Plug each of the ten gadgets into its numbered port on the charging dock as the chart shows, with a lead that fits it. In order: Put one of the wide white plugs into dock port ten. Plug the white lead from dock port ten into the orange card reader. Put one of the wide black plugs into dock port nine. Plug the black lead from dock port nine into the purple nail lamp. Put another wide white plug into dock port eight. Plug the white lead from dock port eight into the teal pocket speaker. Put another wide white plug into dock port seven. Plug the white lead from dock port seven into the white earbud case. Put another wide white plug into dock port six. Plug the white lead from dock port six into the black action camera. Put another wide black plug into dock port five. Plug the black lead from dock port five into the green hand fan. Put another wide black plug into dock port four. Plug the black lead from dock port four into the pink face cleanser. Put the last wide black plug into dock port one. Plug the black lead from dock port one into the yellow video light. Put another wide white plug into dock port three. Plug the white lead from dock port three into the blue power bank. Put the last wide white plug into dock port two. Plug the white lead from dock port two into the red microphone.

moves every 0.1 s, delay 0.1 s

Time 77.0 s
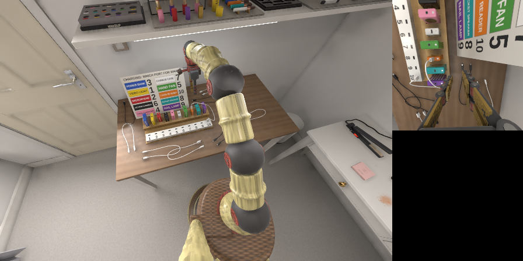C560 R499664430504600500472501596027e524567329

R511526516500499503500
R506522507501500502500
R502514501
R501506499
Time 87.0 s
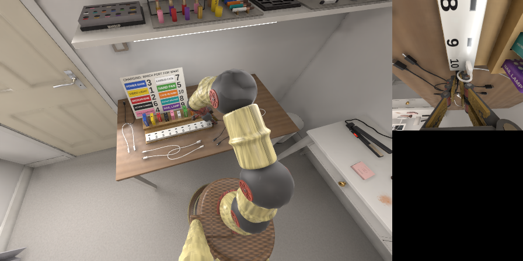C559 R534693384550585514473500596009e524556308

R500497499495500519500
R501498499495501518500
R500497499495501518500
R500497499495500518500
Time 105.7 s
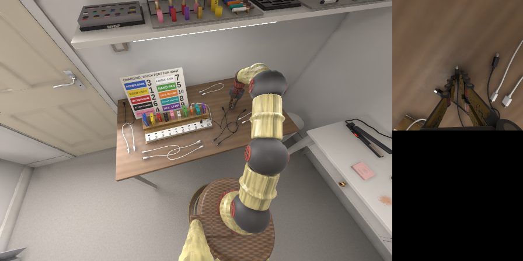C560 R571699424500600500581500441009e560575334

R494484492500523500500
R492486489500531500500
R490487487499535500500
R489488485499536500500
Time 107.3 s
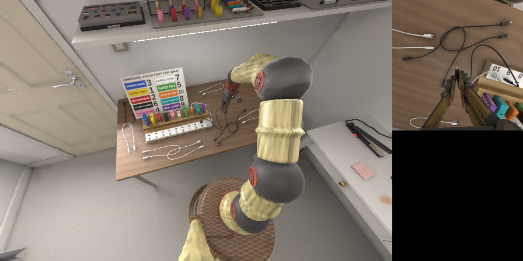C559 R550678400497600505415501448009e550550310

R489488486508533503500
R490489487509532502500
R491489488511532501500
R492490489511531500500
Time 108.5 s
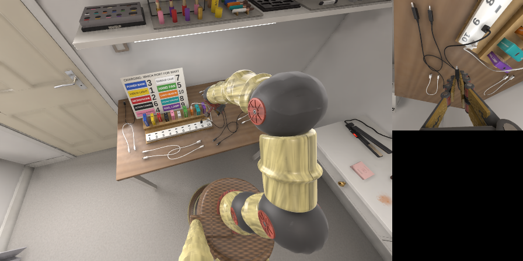C559 R541671389535587536428500570009e538542286

R496508494506530490500
R496518493505528491500
R496527493503523494500
R496532494502514497500
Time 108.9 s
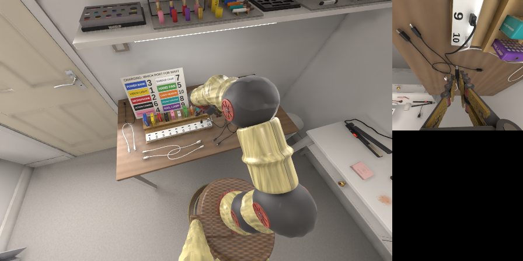C559 R539676386558578522463500593009e529551296

R496532495501507499500
R497529495
R498522497
R499514498
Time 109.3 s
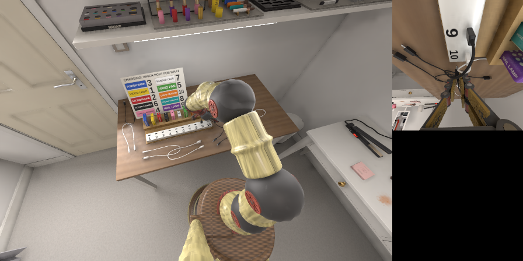C559 R537690385562577517473500596009e523560305

R500507499500500500500
R500501499
hold
hold
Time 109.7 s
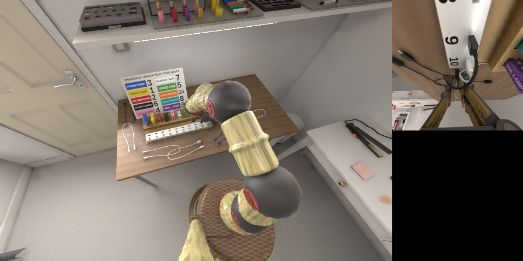C559 R536693385562577517473500596009e522563307

R501499499
R500499499500500500509
R499498499
R497497498
R494496498
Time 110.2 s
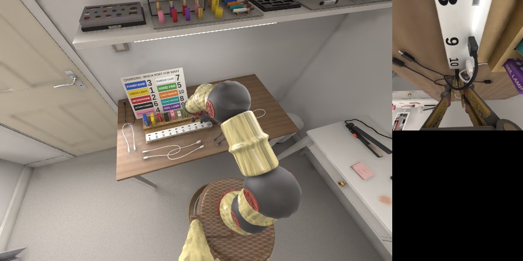C559 R536693384562577517473500596009e522563307

R494496498500500503500
R496496498498500508500
R499496498496501513500
R500496498495501516500
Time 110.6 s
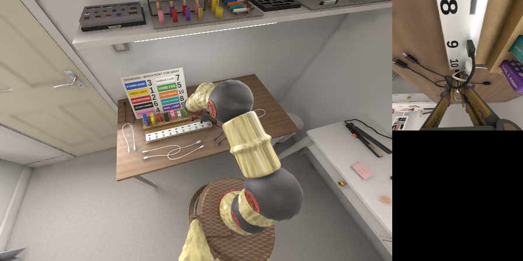C559 R534692384556581516473500596011e523561305

R501496499495500518500
R501496500495500518500
R502496499495500518500
R502497499495500518500
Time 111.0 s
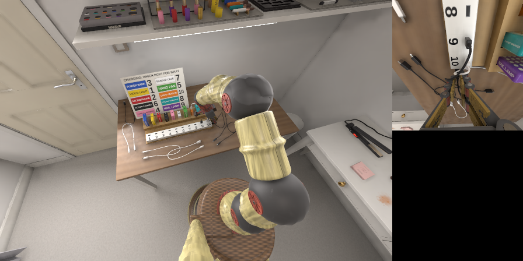C559 R534691384535593509473500596011e530556303

R502497499495500519500
R501497499495501519500
R501497499495501518500
R501497499495500518500
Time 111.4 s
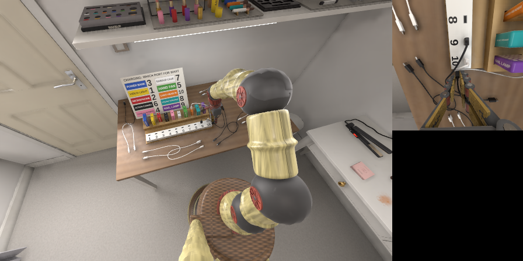C559 R534691384509600502473500596011e539552304

R501498499494500519500
R501498499494500519500
R501498499495500517500
R501498499497500514500
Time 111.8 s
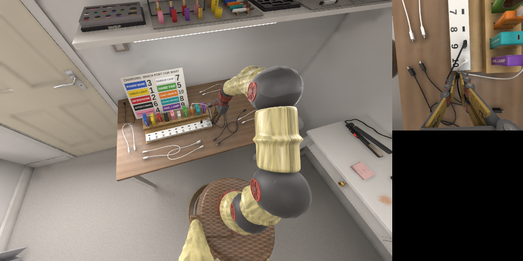C559 R534690384483598494473501596011e546554307

R500498499498500509500
R500499498499500504500
hold
hold
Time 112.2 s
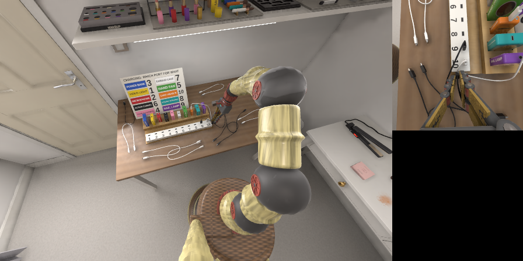C559 R534690384472596492473500596010e550556309

R500499498500500500490
hold
hold
hold
hold
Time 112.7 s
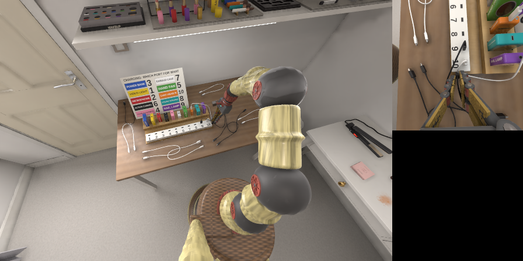C559 R534690384472596492473500596010e550555309

hold
hold
hold
R501498499
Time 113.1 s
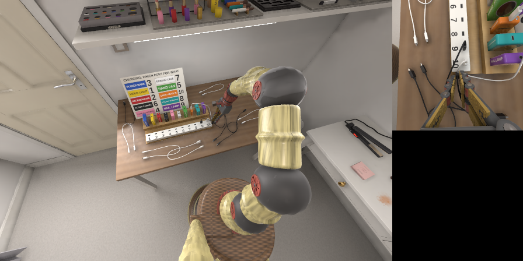C559 R534690384472596492473500596009e550555309

R504496500
R507493501
R509490502
R508488502
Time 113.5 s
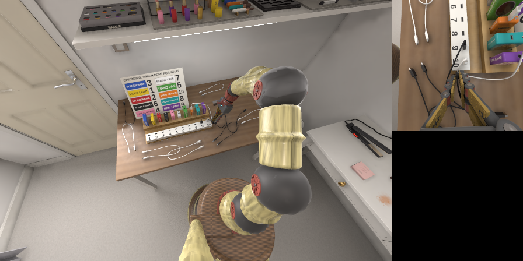C559 R536689384472596492473500596009e551555309

R505489501
R503492499
R502495499
hold
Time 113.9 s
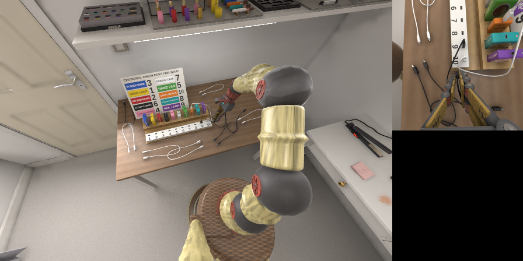C559 R538686385472596492473500596009e552554308

hold
hold
R500491499
R500483500500499500500
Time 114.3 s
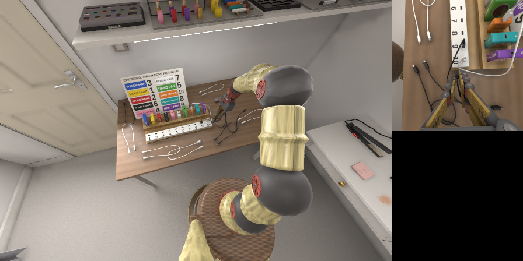C559 R538685385472596492473500596009e552554308

R499471501501495499500
R498464501501490497500
R497464503502482493500
R495470506504476491500
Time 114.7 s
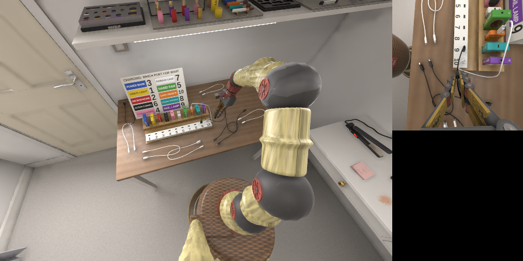C559 R537673386476597491463499593009e551550304

R493477509505473490500
R490481511507471491500
R487483514508470492500
R485483516508470493500
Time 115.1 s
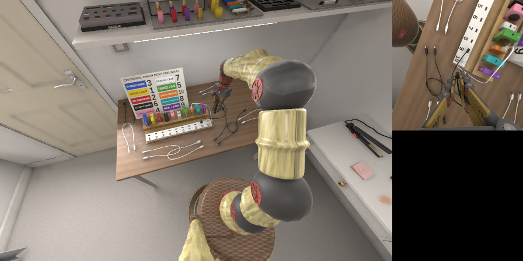C559 R533664390493600493429500571009e545547301

R482483520507469495500
R480484522506468497500
R478487524506468499500
R477491524505469500500
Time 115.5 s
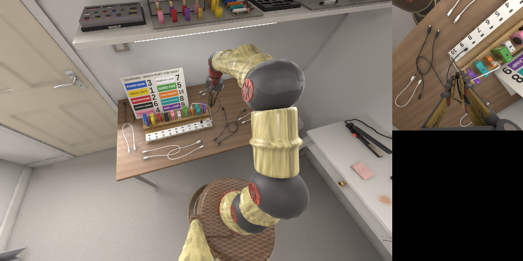C559 R525658399501600502405500532009e540546302

R479496523505470500500
R481502520505472500500
R486507516504477501500
R491509512503482501500
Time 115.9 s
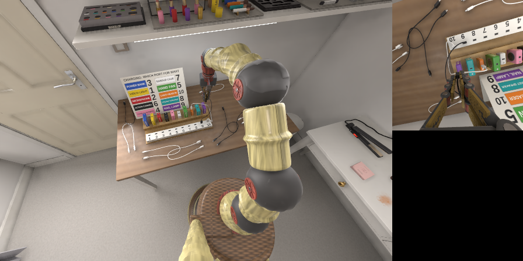C559 R516658409499600509401500489009e536549306

R495509508502489501500
R497508505502495501500
R499505502501498501500
R500502500
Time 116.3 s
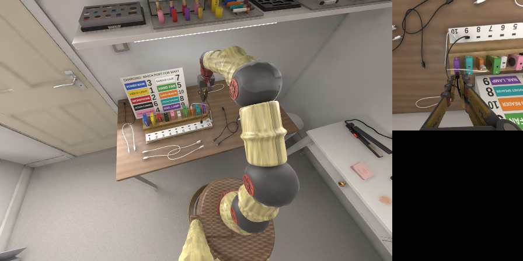C559 R514662412497599511403500475009e535552309

hold
hold
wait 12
R501500503
R501503506499500499500
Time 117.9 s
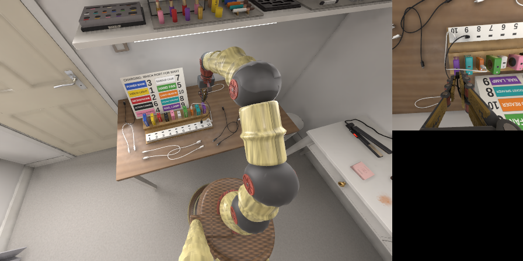C559 R514663413497599511403500475009e535552310

R501508506
R500512504
R500511501
R501508499
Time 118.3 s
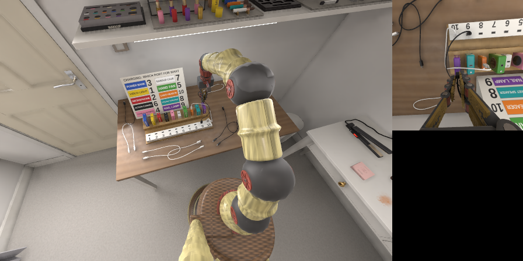C559 R514667415498600510403500475009e535555313

R502504498
R502500497
R502498496
R502498494
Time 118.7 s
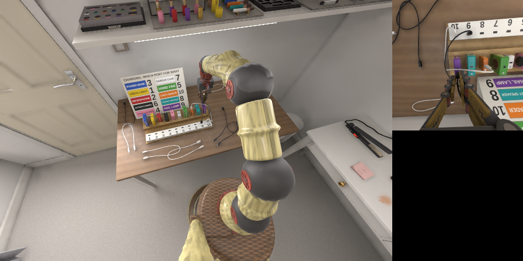C559 R514669415498599510403500475009e535556314

R502499493
R502499493
R502498495
R502498497
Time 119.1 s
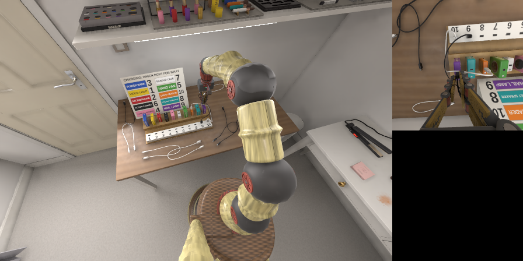C559 R514669413498599510403500475009e535555312

R501498498499500500500
hold
R501499499
R501500500
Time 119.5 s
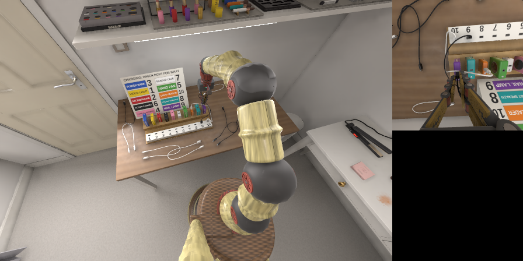C559 R514669412498600509403500475009e535555312

R501501500
R501502500
R501504499
R501507499
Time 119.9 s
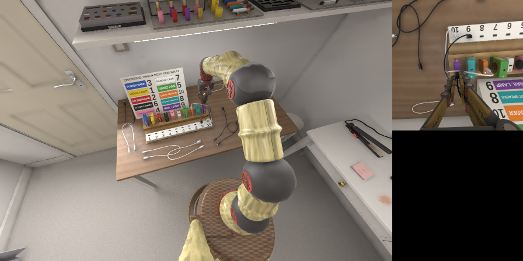C559 R514670413498600509403500475009e535555313

R501510498
R501513498
R501513498
hold
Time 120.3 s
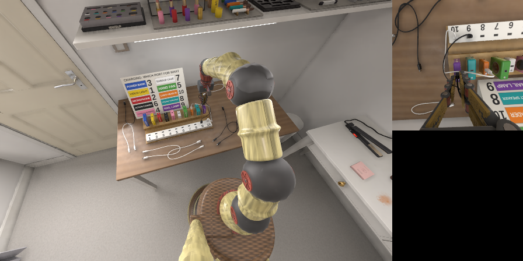C559 R514672414498600510403500475009e534556314

Re501511501
Re500511502
hold
hold
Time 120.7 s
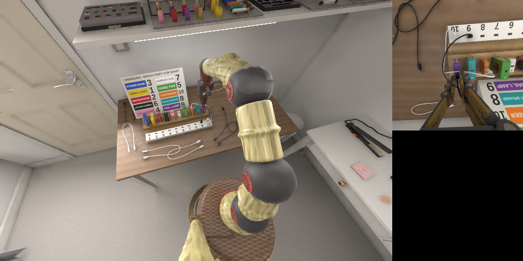C559 R514671414498600510403500475009e534557314

R502507498
R501504498
R501501498
R501497499
R501495499
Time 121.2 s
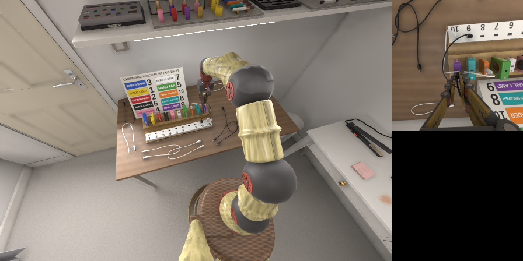C559 R514671413498600509403500475009e535557314

R501493498
hold
hold
R501498499
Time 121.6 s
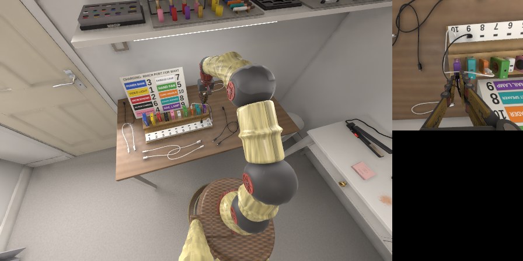C559 R514669412498600509403500475009e535556312

hold
hold
hold
R501500499
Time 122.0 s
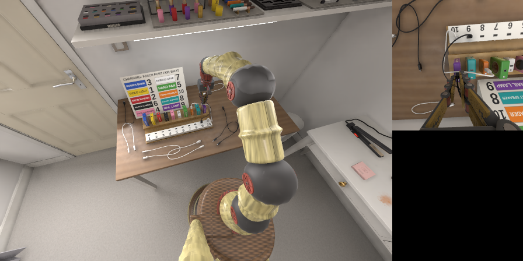C559 R514669413498600509403500475009e535556312

R501502499500500500517
hold
R501499499
hold
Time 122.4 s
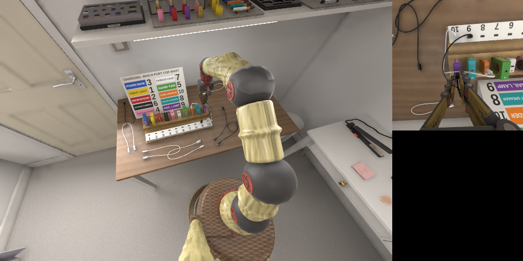C559 R514670413498600509403500475009e535556313

hold
hold
hold
hold
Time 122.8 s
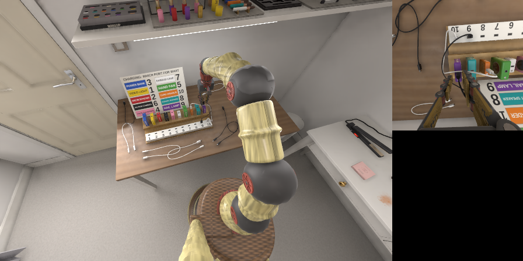C559 R514670413498600509403500475026e535556313

R501498498
R502497494
R503496488
R504495481
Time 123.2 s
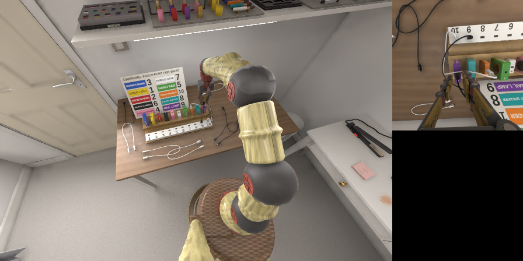C559 R515670411498600509403500475027e535556312

R504493476
R502490475
R499488476
R497489481
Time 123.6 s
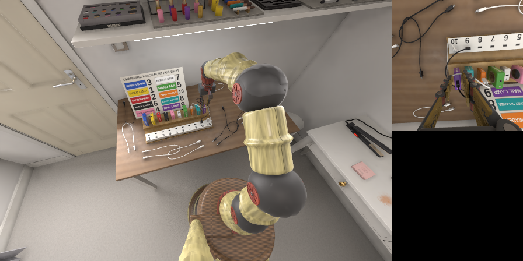C559 R515668402498600510403500475026e536551305

R497489487
R499490493
hold
hold
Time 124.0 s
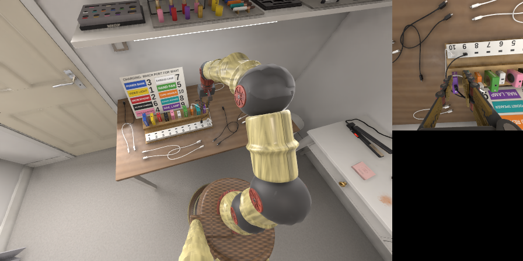C560 R514666397498600508403500475026e536548299

hold
R500487499
R500480498502498501500
R500471495501494501500
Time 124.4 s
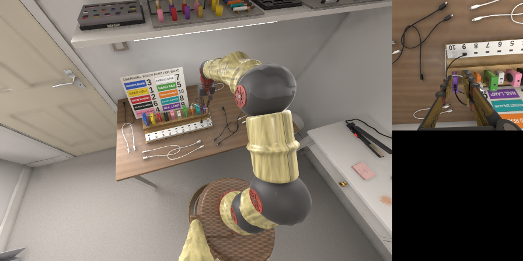C560 R514663397498600509403500475027e536548299

R500468491499490500500
R498469487498482499500
R496475480497474499500
R495487472496468498500
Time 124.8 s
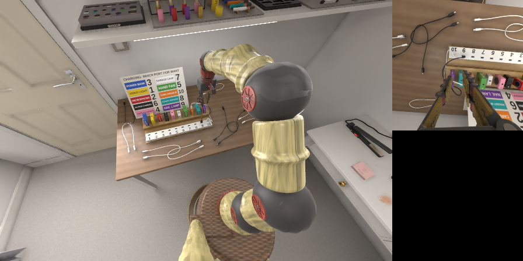C559 R513651393497600507410500456027e537543294

R494499467496466498500
R493509465497466498500
R493514465498467498500
R493518464498467498500
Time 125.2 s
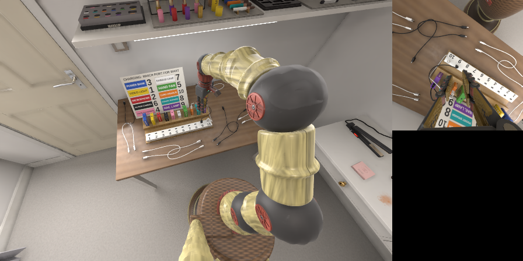C559 R510652380498600502442500419027e537540287

R493520463499467498500
R493522463499467499500
R492522464499467500500
R493523466499467500500
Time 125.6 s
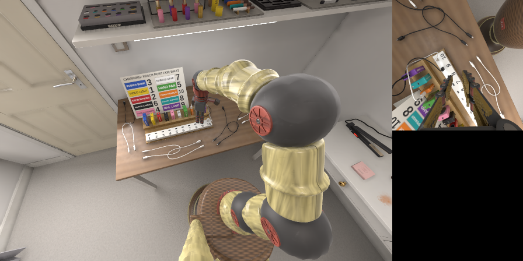C559 R507662365500600500487500401027e537539280

R494523467500468500500
R494523470500469501500
R495522474499471501500
R496520480499477500500
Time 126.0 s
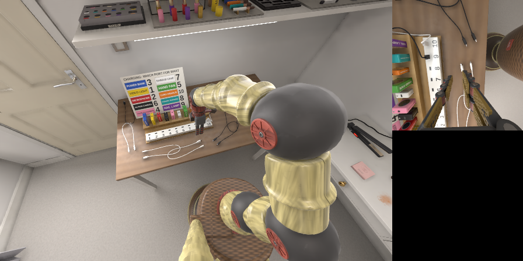C559 R503672352500600501533500406027e536539276

R498518486500484500500
R500512491500491501500
R500506496
hold
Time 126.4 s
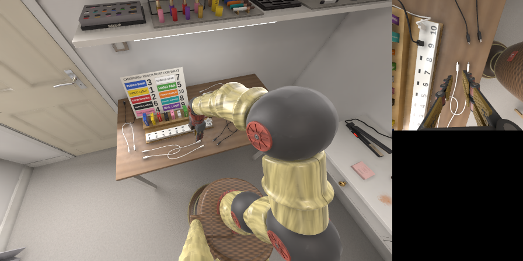C559 R502679347500600500552500415027e535540276

R501500499500500500500
hold
hold
R501502499500501500500
R500507499500502500500
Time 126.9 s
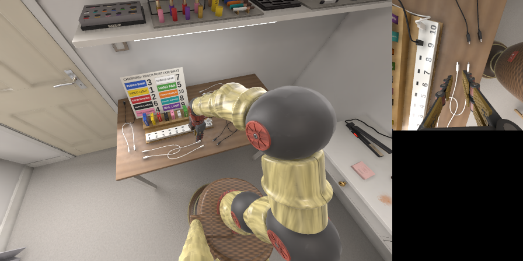C559 R502680347500600500552500415027e535541276

R500516499500503500500
R500523499500504500500
R501526499
R501526499
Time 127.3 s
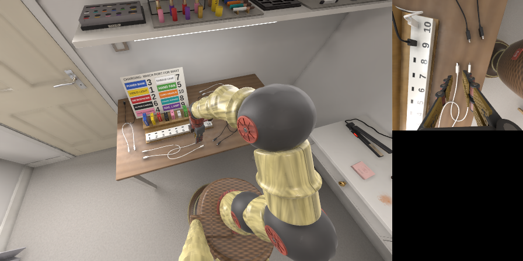C559 R502688347500600499548499412027e533543281

R501522499501501501500
R501518499
R501512498
R501509498500500500500
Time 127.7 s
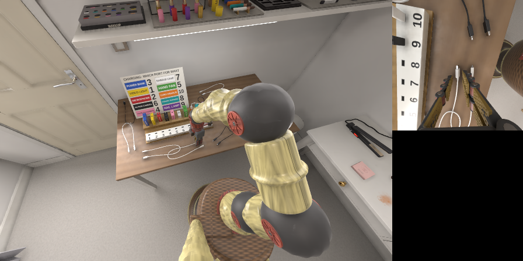C559 R502698347500600500547500412027e530548286

R500505499
hold
R501500499
hold
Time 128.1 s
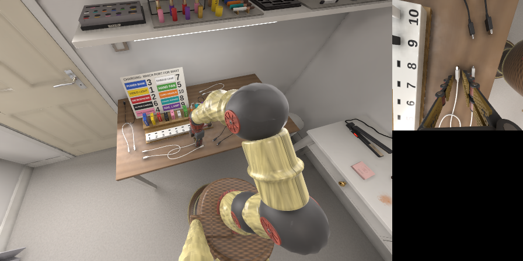C559 R502700347500600500547500412026e529549288

hold
R501499499
R501499499500500500490
R501498499500500500490
R501498499500500500490
hold
R501499499500500500475
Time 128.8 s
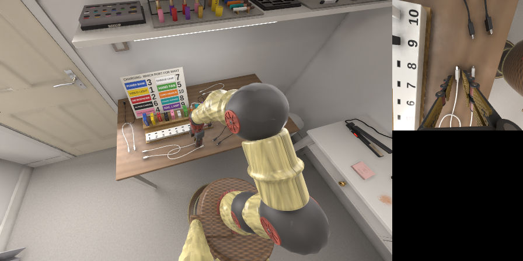C559 R502700347500600500547500412024e529549288

hold
hold
hold
R501498499
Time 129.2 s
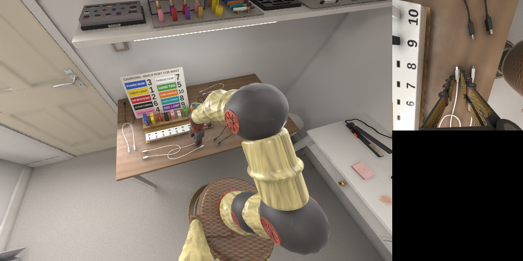C559 R502700347500600500547500412017e529549288

hold
hold
hold
hold
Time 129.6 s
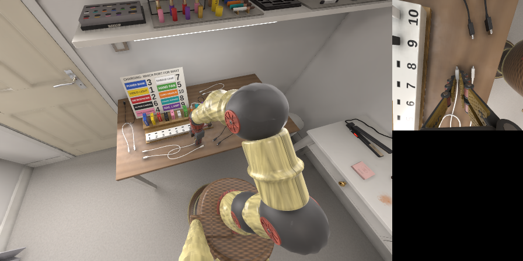C559 R502700347500600500547500412008e529549288

hold
R501498499
R500495499
R499490498
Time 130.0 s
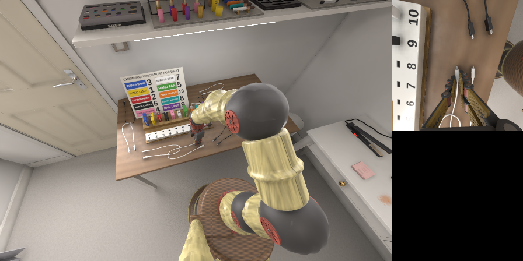C559 R502700347500600500547500412007e529549288

R496480497500503500500
R493471496500507500500
R488463494500514500500
R484460493500520500500
